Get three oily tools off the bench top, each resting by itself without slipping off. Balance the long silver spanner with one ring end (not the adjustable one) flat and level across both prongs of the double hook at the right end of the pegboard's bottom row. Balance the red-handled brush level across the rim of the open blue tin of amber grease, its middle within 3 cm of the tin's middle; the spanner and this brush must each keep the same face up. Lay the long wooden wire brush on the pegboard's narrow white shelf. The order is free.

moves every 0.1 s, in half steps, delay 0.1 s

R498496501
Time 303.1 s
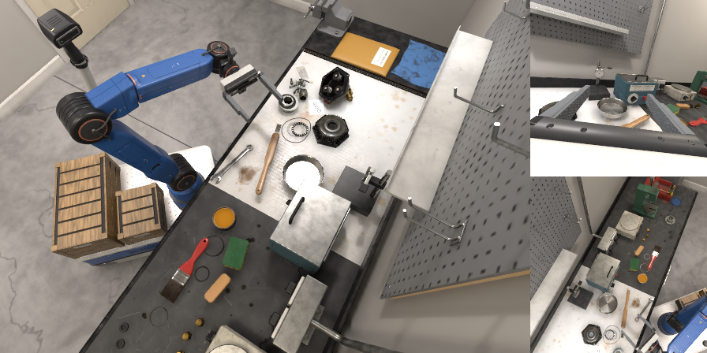C565 R494708413560507420420499440128

R498478501
R497450499502500499495
R494446492517496498500
R487464479536492496472
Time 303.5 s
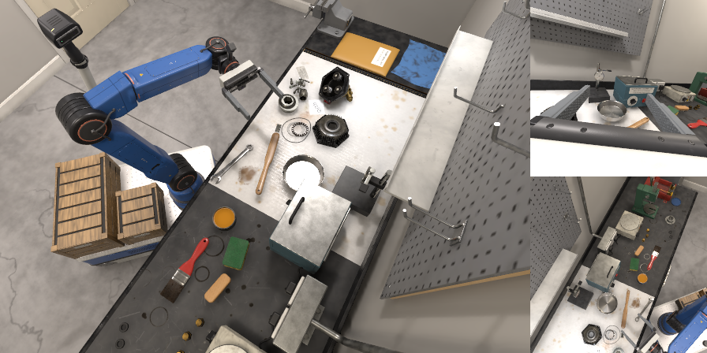C565 R494702413560509421420500439128

R481492467553490494500
R476520461562490494460
R473536460564492493472
R470542462561494492500
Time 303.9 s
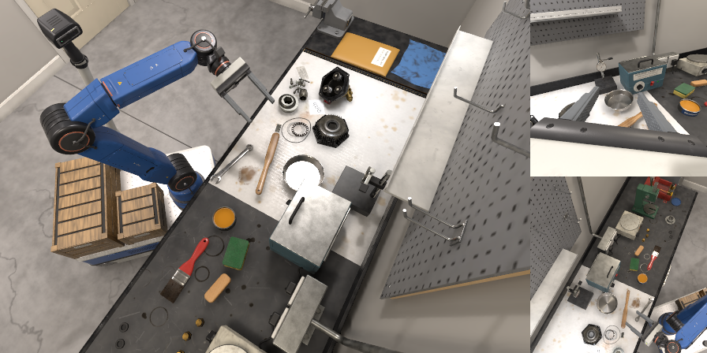C565 R490703405566535433425528440077

R470542466556496492474
R471538470551500490500
R474536475547502490500
R475536477542502490482
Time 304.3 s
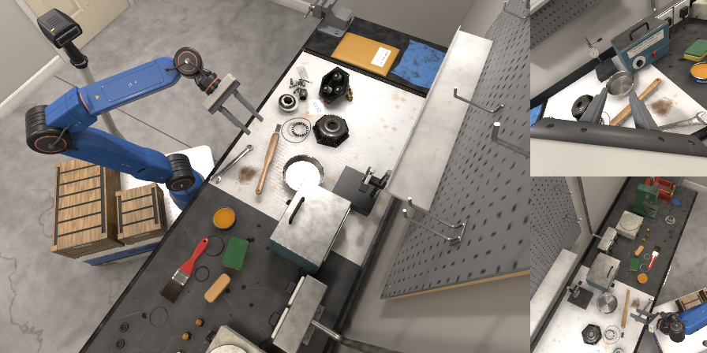C565 R485712398571552452429555456050

R476534479539504489500
R478532478537506488500
R479534479535508489500
R481534480535510485500
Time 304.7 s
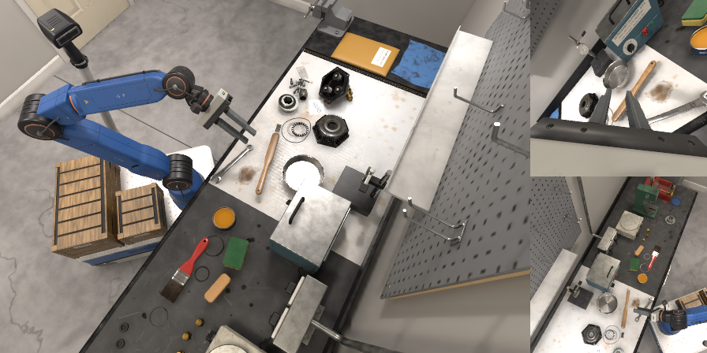C565 R480720393574558466434571476032

R483538479536512482500
R483536479536512482500
R495544480534512483500
R508556480530512483500
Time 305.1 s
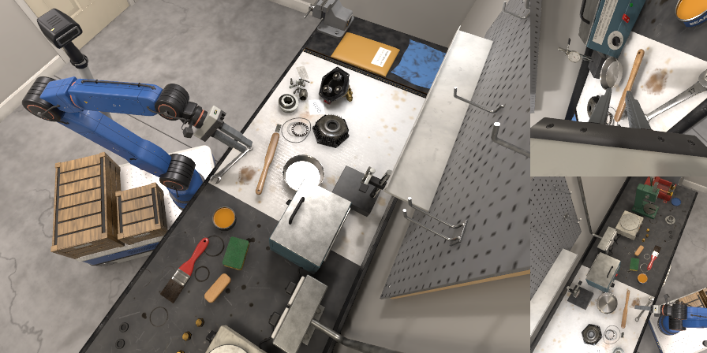C565 R477730388580555476444583504032

R520558481521510487500
R525550487
R519534493
hold
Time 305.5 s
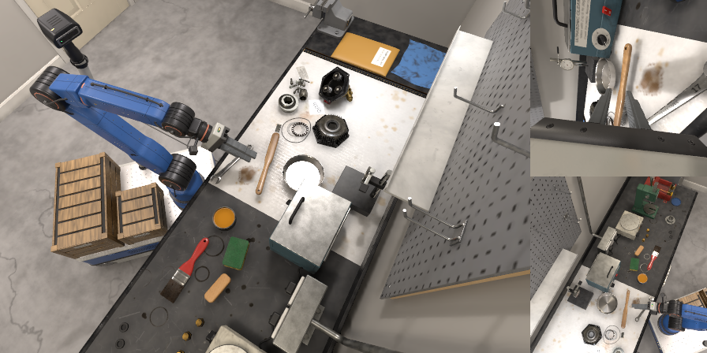C565 R482740385582553477449585515032

R500500500
hold
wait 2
R498496501
R498494501
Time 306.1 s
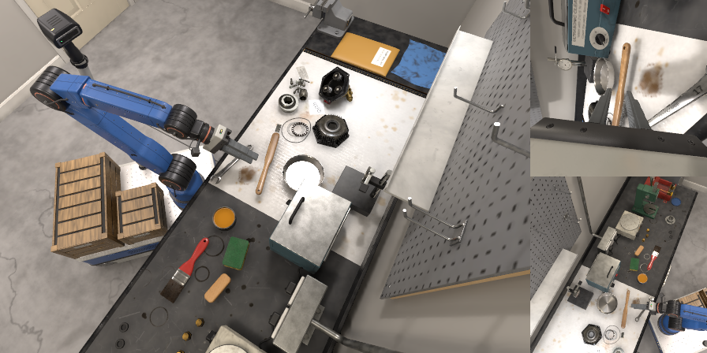C565 R482741385582553477449585514032

hold
R497494499
hold
hold
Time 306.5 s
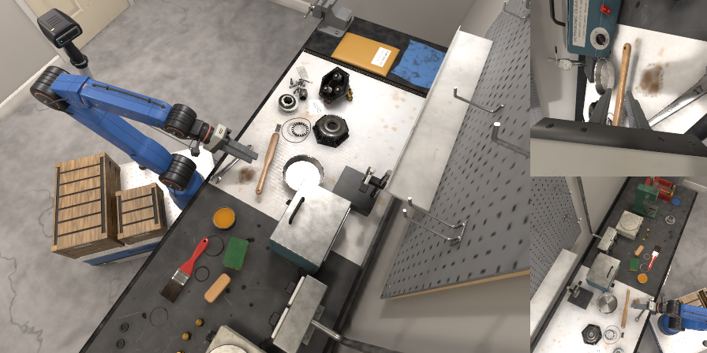C565 R482741385582553477449585514032

R514510497500498500500
R530524494500496500500
R547536490500496500500
R552538488500494500500
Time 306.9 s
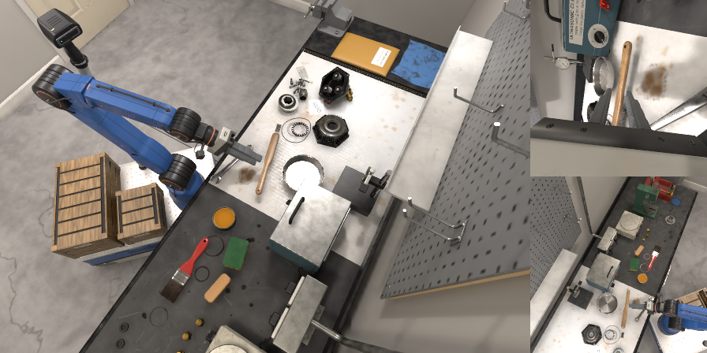C565 R487745384582553479449585513032

R544530489
R530518492
R514506497
R503500501
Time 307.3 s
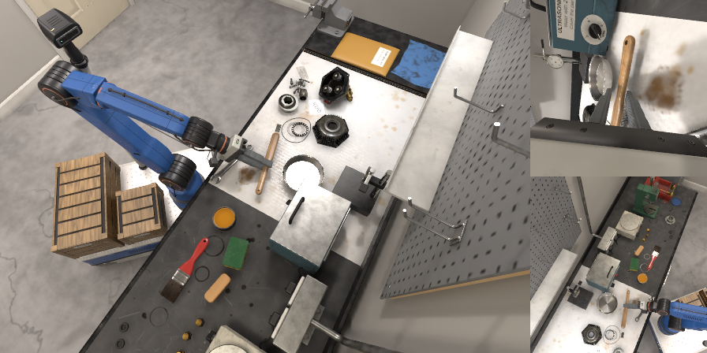C565 R496751382582553480448584512032

hold
hold
R498496501499500498468
hold
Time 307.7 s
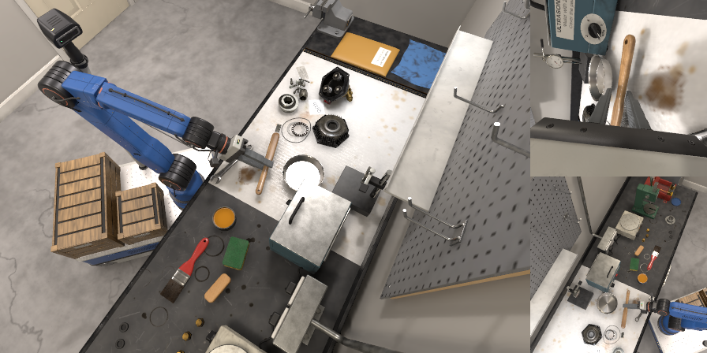C565 R496751382583553480448585512032

hold
hold
hold
hold
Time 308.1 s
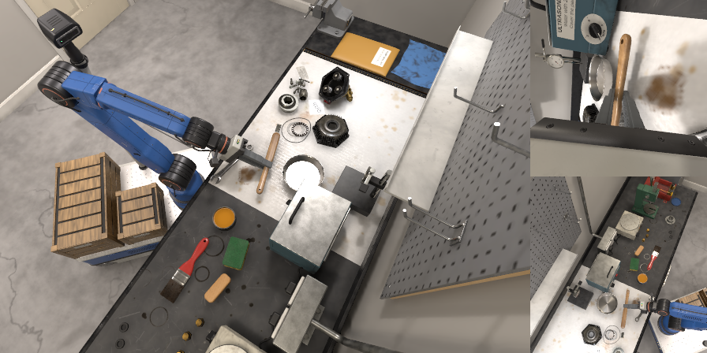C565 R496751382583553480449585512016

hold
hold
R498468501
R500436500
R504406498502500499500
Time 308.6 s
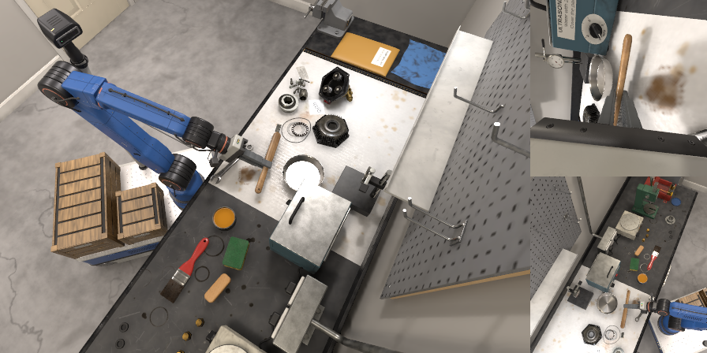C565 R496749382583553480449585512013

R512392496503502496500
R522384496503504496500
R530386494502504495500
R536388491502504495500
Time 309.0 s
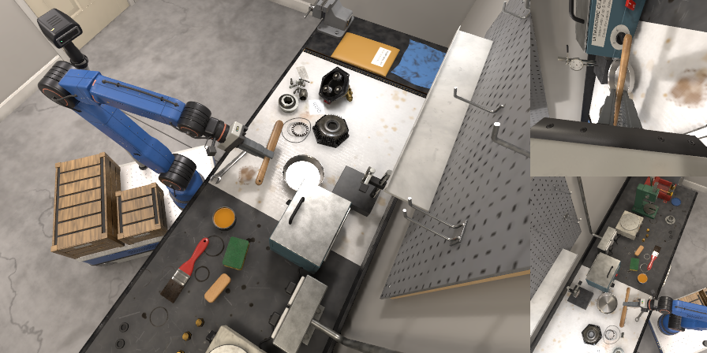C565 R498728381583552480449585513013

R539390489501506493500
R546394488501506493500
R547394488501506493500
R551394486499506494500
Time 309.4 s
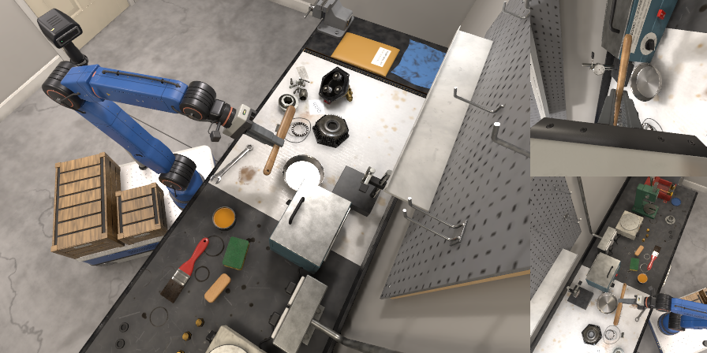C565 R507706379583550477453587516013

R555398484499506494500
R559400484499504494500
R561402483497504495500
R563402482496506493500
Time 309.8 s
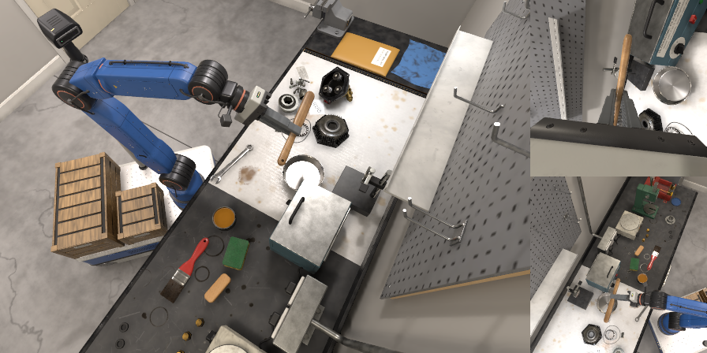C565 R519684375584548473456588518013

R564404481496506493500
R566406480496506493500
R568408479498506492500
R570410479497506490500
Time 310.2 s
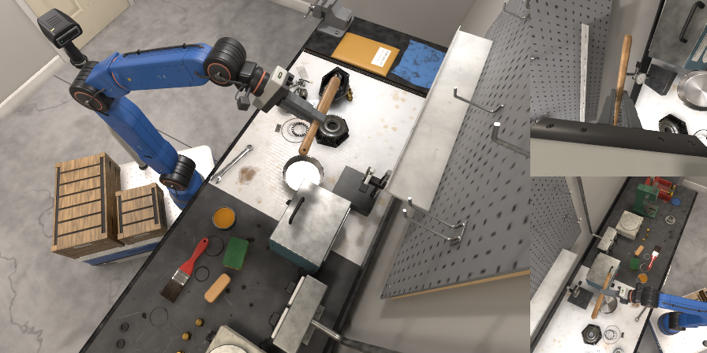C565 R533665371584545469459589518013

R571412476496506491500
R574414474496508491500
R578418472496508491500
R583426470496508491500
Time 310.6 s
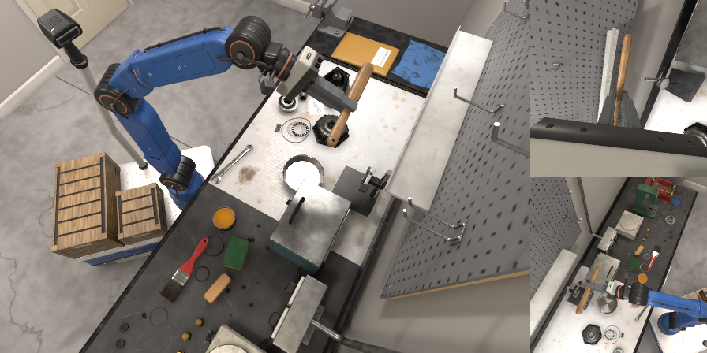C565 R549647365584540464464591518013

R587438463496508491500
R592464456496506491500
R594488451496504493500
R594504446
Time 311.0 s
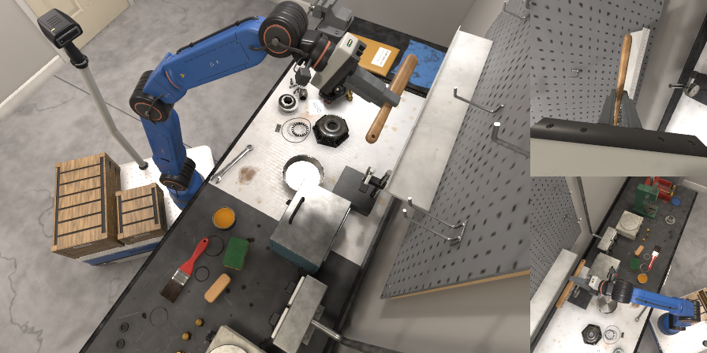C565 R568636357584536458469593518013

R589512449
R571512458
R550508471
R524500486
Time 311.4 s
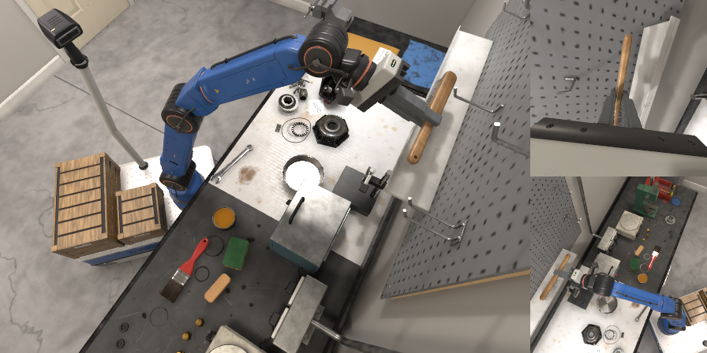C565 R588639345584534457470594517013

hold
hold
hold
hold
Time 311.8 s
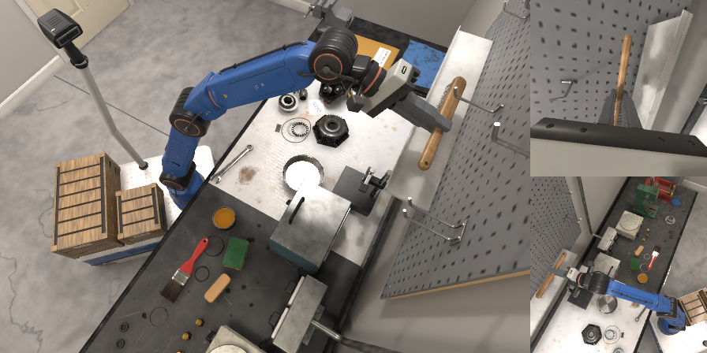C565 R590639344584534457471594517013

hold
hold
R496492504
hold
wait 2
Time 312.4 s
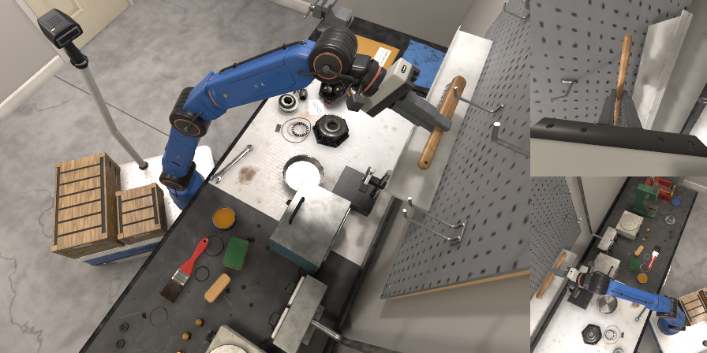C565 R590639344584534457471594517013

R507514496
R515534490
R513540491
R504528498500502500518
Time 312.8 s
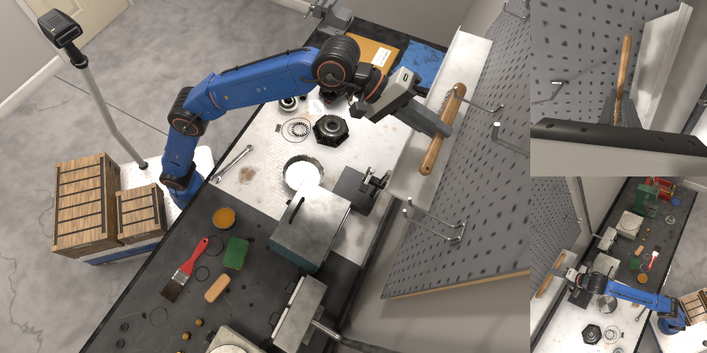C565 R592645343584534457471594517013

R498514501
hold
hold
hold
